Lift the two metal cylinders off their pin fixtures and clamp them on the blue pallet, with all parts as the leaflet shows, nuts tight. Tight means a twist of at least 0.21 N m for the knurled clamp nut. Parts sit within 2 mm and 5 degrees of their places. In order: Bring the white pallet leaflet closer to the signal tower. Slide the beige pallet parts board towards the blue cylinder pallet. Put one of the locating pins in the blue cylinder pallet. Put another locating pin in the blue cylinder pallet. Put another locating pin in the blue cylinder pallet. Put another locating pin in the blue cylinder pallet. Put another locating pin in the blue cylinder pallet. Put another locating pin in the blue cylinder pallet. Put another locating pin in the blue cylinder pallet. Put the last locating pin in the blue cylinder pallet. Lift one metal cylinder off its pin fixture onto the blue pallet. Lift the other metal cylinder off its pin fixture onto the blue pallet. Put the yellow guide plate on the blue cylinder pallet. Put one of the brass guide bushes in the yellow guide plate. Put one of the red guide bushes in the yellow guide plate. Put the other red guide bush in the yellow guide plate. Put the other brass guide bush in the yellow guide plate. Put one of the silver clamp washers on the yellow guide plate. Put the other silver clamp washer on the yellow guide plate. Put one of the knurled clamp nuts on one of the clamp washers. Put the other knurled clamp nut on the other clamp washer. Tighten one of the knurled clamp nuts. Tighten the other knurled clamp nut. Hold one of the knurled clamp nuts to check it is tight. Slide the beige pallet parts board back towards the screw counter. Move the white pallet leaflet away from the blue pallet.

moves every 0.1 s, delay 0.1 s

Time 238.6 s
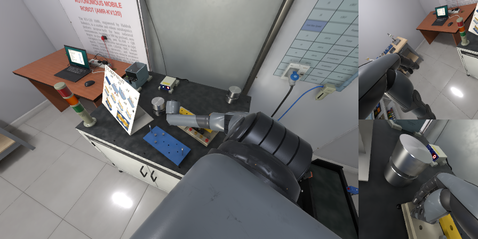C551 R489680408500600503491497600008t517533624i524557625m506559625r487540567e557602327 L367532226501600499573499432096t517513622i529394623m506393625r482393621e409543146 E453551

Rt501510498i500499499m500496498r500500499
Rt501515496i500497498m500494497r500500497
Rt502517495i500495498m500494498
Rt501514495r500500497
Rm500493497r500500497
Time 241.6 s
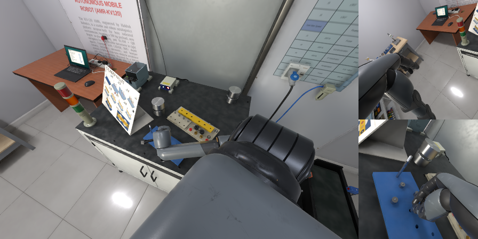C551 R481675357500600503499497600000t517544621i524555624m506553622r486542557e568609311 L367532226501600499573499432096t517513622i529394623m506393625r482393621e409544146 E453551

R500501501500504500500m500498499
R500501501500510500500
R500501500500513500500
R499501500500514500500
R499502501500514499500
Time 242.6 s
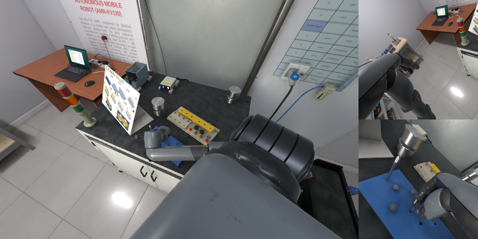C551 R480675357501600503534497594000t517545621i524555624m506553623r486543556e558616306 L367532226501600499573499432096t517513622i529394623m506393625r482393621e409544146 E453551

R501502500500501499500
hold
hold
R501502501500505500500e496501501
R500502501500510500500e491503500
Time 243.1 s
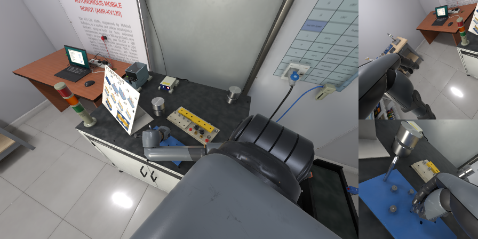C551 R480675357502600503538496592000t517545621i524555624m506553623r486543556e556617306 L367532226501600499573499432096t517513622i529394623m506393625r482393621e409544146 E453551

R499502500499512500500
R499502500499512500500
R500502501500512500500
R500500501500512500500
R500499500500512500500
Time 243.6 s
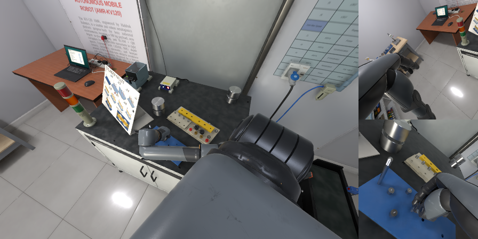C551 R480676356502600502556497583000t517545621i524553623m506553623r486543556e550619304 L367532226501600499573499432096t517513622i529394623m506393625r482393621e409543146 E453551

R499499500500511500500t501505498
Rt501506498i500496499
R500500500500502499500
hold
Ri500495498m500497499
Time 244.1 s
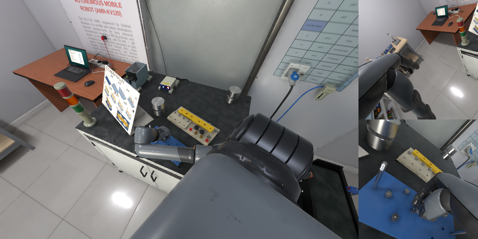C551 R480675357502600502567497574000t516545622i524554624m506553623r486543556e546620303 L367532226501600499573499432096t517513622i529394623m506393625r482393621e409543146 E453551

R500498500t502505498i500496499m500498500
R500493500t501494500i500505500m500507501r500499503
R503488502t500479503i502520502m500518502r500497506
R510486507t500472503i502525501m500523502r500499507
R519488515t500474501i502518500r500498507
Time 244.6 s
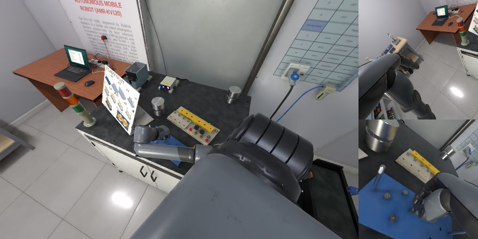C551 R480673357503600502567497574000t517542622i524556624m506556623r487542558e546620303 L367532226501600499573499432096t517513622i529394623m506393625r482393621e409543146 E453551

R530493524i501511499m500513500
R537497530r500499503e527491508
R540499533t500497500i500503500e529489508
R541500534e527488506
R541501533e525488505
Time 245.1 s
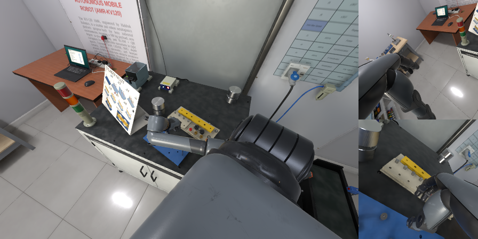C551 R496669370502600502567497574051t517513623i527581625m506580625r487540566e557616306 L367532226501600499573499432096t517513622i529394623m506393625r482393621e409543146 E453551

R540501532500500500500e523488505
R541501533e521488505
R541502533500499501500e519487504
R540503533e516488505
R538504530e513489505
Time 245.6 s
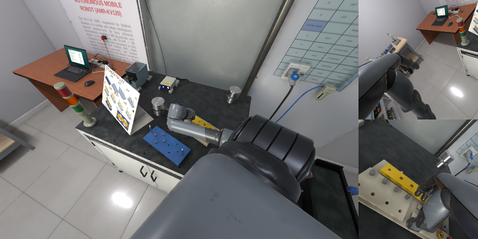C551 R516669386502600502567498574052t517512624i527581625m506581625r487540567e569609309 L367532226501600499573499432096t517513622i529394623m506393625r482393621e409543146 E453551

R531506524e508492505
R523507518
R513509510
R506509505
hold
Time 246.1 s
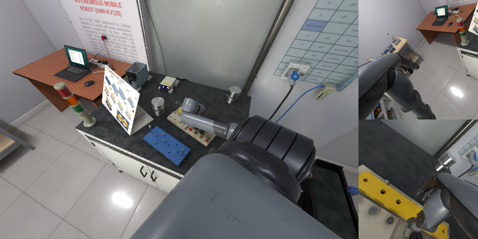C551 R533673399501600501567498574052t517512624i527581625m506581625r487540567e573606311 L367532226501600499573499432096t517513622i529394623m506393625r482393621e409544146 E453551

hold
R500500500
hold
R500502500
R500507500
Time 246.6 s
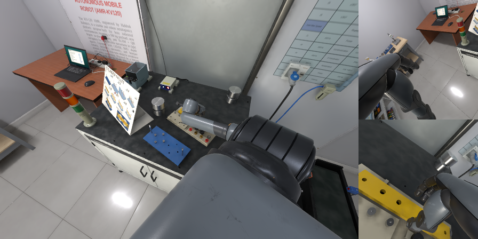C551 R533675399501600502567498574052t517512624i527581625m506581625r487540567e573606311 L367532226501600499573499432096t517513622i529394623m506393625r482393621e409544146 E453551

R499511500500499500500
R499512499
R500511499
R500509500500500500500
R500506500
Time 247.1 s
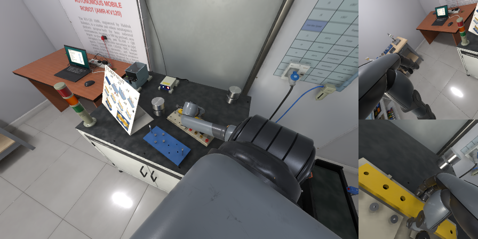C551 R533680399501600502566498575052t517512624i527581625m506581625r487540567e571607311 L367532226501600499573499432096t517513622i529394623m506393625r482393621e409543146 E453551

R500503500
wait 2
Rt500502500i500499500m500498500
R500500500t500506500i500495500m500495500
Rm500495500
Rt500505500i500495500m500495500
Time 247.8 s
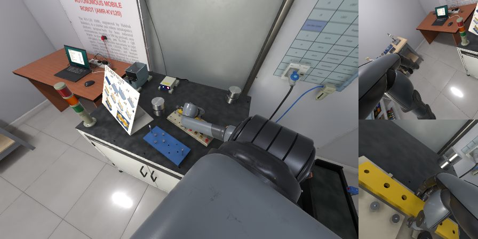C551 R533682399501600502566498575046t517516624i526579625m506578625r487540567e570608311 L367532226501600499573499432096t517513622i529394623m506393625r482393621e409543146 E453551

Rt500504500i500495500m500495500
Rt500499500i500495500m500499500
Rt500501500i500499500m500498500
Rt501508498i500497499m500496498r500500498
Rt501515498i500495499m500493498r500500497
Rt501516497i499493499m500492498
Rt501516497i499492499m500491498r500500497
